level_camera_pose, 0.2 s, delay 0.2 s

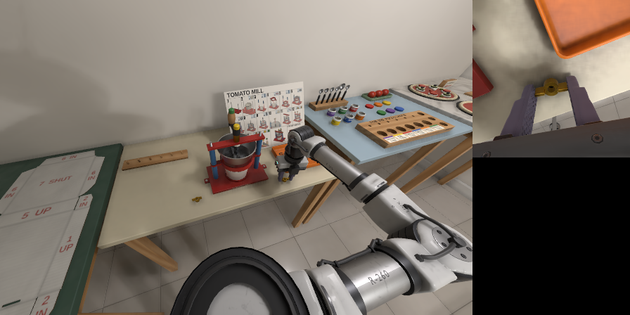R 212 548 414, 0 100 0, 99 0 11, 37. Camera 568, 0 71 70, 100 0 0
R553637353500600500599500511037

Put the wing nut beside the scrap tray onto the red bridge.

R550620354500600500599500512027
